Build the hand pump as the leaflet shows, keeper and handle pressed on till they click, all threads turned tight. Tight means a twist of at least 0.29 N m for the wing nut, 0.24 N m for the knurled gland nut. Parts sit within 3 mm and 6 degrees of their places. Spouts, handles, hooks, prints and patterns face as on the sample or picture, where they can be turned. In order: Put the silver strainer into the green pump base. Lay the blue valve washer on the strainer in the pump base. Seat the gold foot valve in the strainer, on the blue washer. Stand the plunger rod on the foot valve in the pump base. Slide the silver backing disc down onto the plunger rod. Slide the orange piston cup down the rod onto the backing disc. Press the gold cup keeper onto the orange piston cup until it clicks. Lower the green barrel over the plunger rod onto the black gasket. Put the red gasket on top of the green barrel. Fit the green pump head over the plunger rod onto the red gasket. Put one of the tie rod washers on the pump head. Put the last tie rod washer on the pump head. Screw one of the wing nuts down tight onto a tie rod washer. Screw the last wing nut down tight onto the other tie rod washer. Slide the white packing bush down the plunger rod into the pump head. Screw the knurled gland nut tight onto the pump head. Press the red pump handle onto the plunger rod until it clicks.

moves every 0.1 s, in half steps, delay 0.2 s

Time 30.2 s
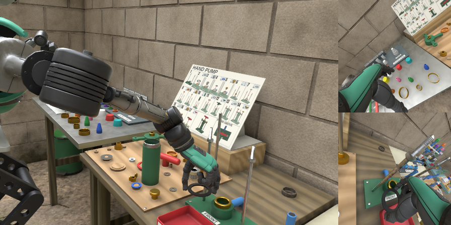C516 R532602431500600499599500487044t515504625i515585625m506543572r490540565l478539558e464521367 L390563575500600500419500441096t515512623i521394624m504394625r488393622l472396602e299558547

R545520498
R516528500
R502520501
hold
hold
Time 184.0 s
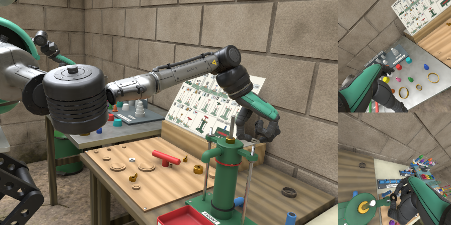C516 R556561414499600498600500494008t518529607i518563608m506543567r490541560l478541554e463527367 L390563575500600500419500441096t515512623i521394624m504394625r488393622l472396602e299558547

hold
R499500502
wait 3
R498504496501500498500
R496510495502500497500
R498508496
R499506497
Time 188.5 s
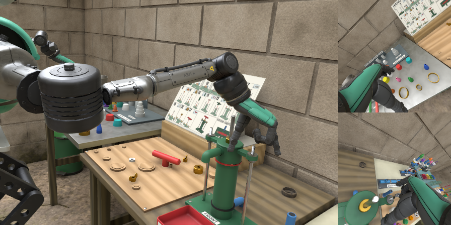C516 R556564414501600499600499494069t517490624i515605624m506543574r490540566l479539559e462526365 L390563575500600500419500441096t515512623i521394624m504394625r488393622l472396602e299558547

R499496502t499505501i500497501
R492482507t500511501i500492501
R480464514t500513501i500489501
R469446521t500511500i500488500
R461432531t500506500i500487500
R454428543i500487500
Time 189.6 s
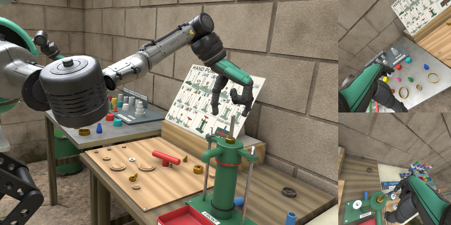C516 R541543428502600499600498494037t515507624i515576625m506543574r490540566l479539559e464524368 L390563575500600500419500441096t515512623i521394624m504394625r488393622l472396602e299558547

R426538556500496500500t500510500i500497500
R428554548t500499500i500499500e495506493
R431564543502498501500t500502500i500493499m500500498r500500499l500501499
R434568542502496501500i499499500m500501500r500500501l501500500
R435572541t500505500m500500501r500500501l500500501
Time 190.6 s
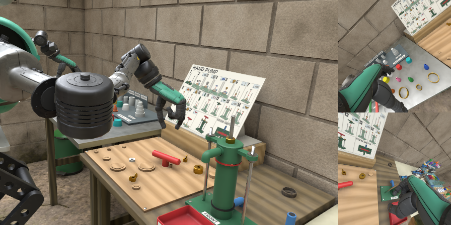C516 R504567456502600499600498500013t515526624i515565625m506543574r490540566l478539560e466531372 L390563575500600500419500441096t515512623i521394624m504394625r488393622l472396602e299558547

R440578535500496500500e506536529
R441580533
R444580532500498500500
R447580532
R454576527500498500500
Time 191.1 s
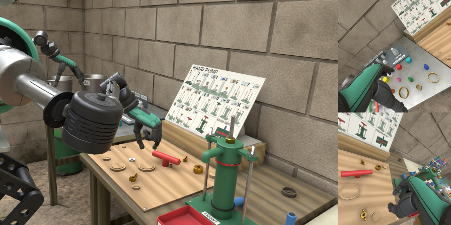C516 R488589465503600499600497503013t515527624i515566625m507544574r490540566l479539560e467542379 L390563575500600500419500441096t515512623i521394624m504394625r488393622l472396602e299558547

R466568519
R482554511
R494538503
R498520499
hold
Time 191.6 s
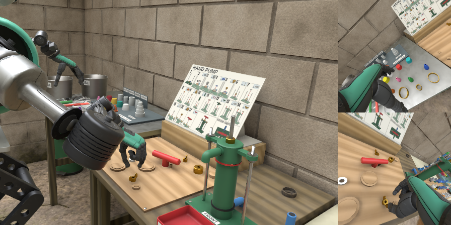C516 R477608472503600499600497504013t515527624i515566625m507544574r490540566l479539560e465553387 L390563575500600500419500441096t515512623i521394624m504394625r488393622l472396602e299558547

hold
hold
R500516500e501498503
R500532500
R503534499
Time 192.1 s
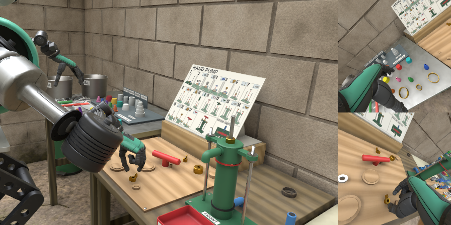C516 R477611471503600499600497504013t515527624i515566625m507544574r490540566l479539560e465554387 L390563575500600500419500441096t515512623i521394624m504394625r488393622l472396602e299558547

R501530498
R500518500
hold
hold
Rt500502500i500498500
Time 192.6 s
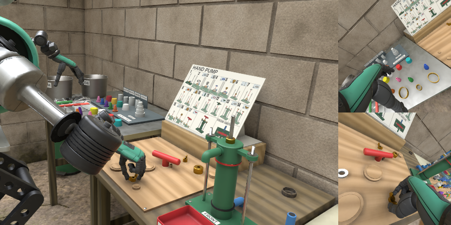C516 R477619471503600499600497504013t515527624i515566625m507544574r490540566l479539560e464556387 L390563575500600500419500441096t515512623i521394624m504394625r488393622l472396602e299558547

Rt500504500i500496500
hold
Rt499504500i500496500
Rt500503500i501496500
Rt500499500i500498500
Rt501504499i501496499m500500499l500500499
Rt501510497i501491497m500500497r500500498l500500498
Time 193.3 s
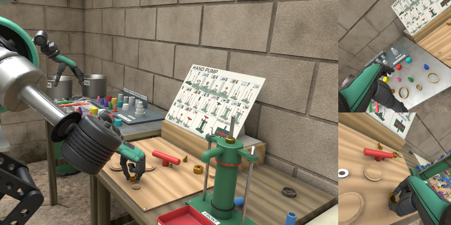C516 R477618471503600499600497504006t515531624i515562626m507544574r490540566l479539560e464556387 L390563575500600500419500441096t515512623i521394624m504394625r488393622l472396602e299558547

R500496500t502515496i502487496r500500497l500500497
R500480500i502488496m500500497r500500497
R501460498i502487496m500500497r500500497l501501497
R511438493m500500497r500500497
R523424488m500500497r500500497l501501498
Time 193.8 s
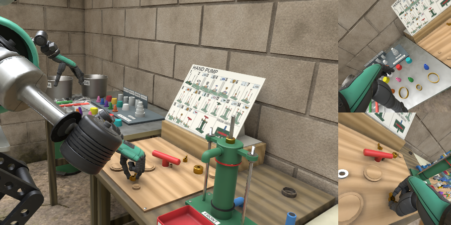C516 R477617472503600499600497504004t515533624i516560625m507544571r490540563l479539557e464555387 L390563575500600500419500441096t515512623i521394624m504394625r488393622l472396602e299558547

R537414484500498500500m500500497r500500497l500500498
R543412481500494500500e511448469
R544410479500490500500m500500497r500501498l500500498e508442466
R547410479500486500500
R548412477500484500500m500500497l500501499
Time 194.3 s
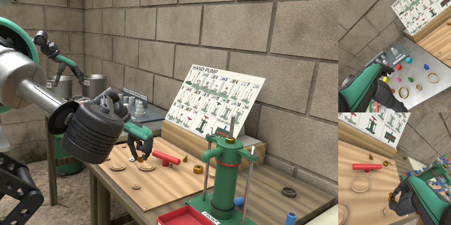C516 R485596468503600499600497506004t515533624i516560625m507544567r490540559l479540553e466546381 L390563575500600500419500441096t515512623i521394624m504394625r488393622l472396602e299558547

R551414476500484500500m500501498r499501499l500501499
R551414476500482500500
R554416476500480500500
R558420471500480500500r500501499l500501499
R564424470500482500500
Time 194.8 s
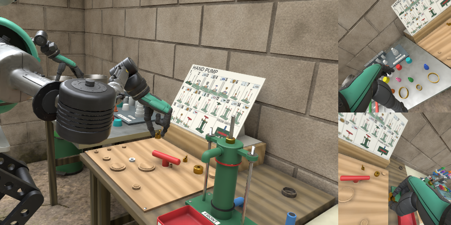C516 R498572462503600500598497521004t515533624i516560625m507545563r490541557l478541551e465532371 L390563575500600500419500441096t515512623i521394624m504394625r488393622l472396602e299558547

R568432466501482498500
R574440464501482498500
R580454461500484500500
R583472460500486500500
R577496466501488498500
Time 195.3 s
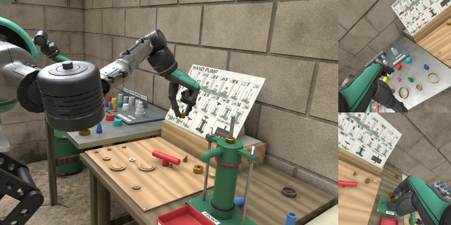C516 R516553453503600500592497538004t515533624i516560625m507545563r490542556l478542551e462525365 L390563575500600500419500441096t515512623i521394624m504394625r488393622l472396602e299558547

R566518474499490497500
R540530484
R515530495
R503518499500500500500
hold
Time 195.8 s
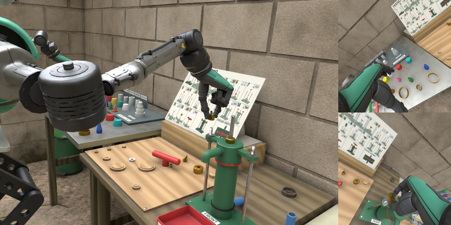C516 R534553445503600500588497547004t515533624i516560625m507545563r490542556l478542551e463526366 L390563575500600500419500441096t515512623i521394624m504394625r488393622l472396602e299558547

R498500499
hold
hold
R500506500
R500512500502500501500
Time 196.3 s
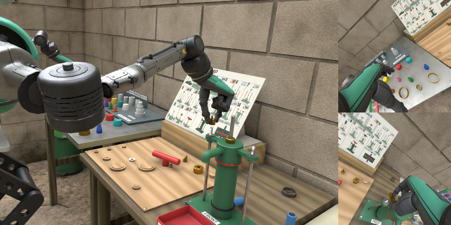C516 R534555445503600500588497547004t515533624i516560625m507545563r490542556l478542551e462526366 L390563575500600500419500441096t515512623i521394624m504394625r488393622l472396602e299558547

R498516499
R500514500
R500514500
R500516500
R500518500
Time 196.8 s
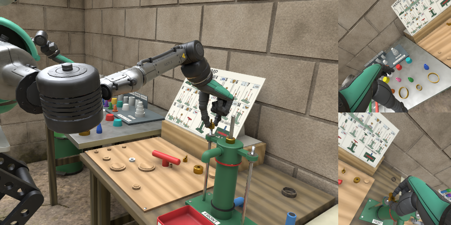C516 R534559445503600501588497547004t515533624i516560625m507545563r490542556l478542551e462526365 L390563575500600500419500441096t515512623i521394624m504394625r488393622l472396602e299558547

R500516500500502500500
R500510500500514500500
R500504500500528500500
R500504500500534500500e507500508
R500504500500536500500t504514496r500501500
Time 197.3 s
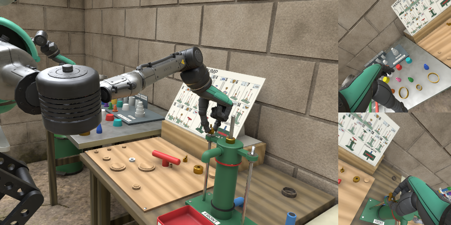C516 R534562445503600501590497544004t515533624i516560625m507545563r490542556l478542551e462527365 L390563575500600500419500441096t515512623i521394624m504394625r488393622l472396602e299558547

R501504498499536502500
R501504498499536502500
R500504500499534502500
R500502500499532502500
R500502500499522502500
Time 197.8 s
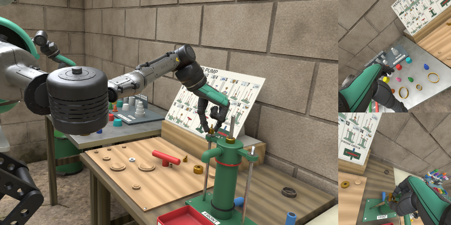C516 R534562445503600501599497513004t514533624i516560625m507545563r490543556l478542551e464528369 L390563575500600500419500441096t515512623i521394624m504394625r488393622l472396602e299558547

hold
hold
Rt503510497i501491497
R499500502t501503499i500497499
R497498501t500499500i500501500
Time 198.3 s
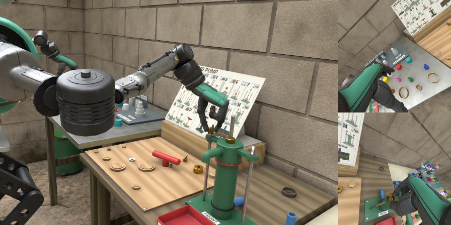C516 R534562445502600500600498497004t514533624i516560625m507545563r490543556l478542551e466529372 L390563575500600500419500441096t515512623i521394624m504394625r488393622l472396602e299558547

R494496499499500502500t500499500i500501500
R491494499t501498500i500501500
R491492499499500502500t500497500i500501499
R492492498498500503500t500494500i500503499m500500502r500499501l500499501
R491492495t500489500i500508499m500501504r500498504
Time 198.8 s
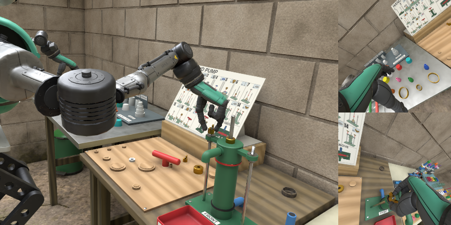C516 R533562445501600499600499497009t514531624i515565626m507545563r490543556l478542551e466529372 L390563575500600500419499441096t515512623i521394624m504394625r488393622l472396602e299558547

R486496480t501490500i500509499m500500506l501498505
R479498465m499500506r500499507l501499504
R467500474i500502500m499499505l501499506
R455500494i500499501m500499504r500500504
R457500522m500499503r500500502l500499503
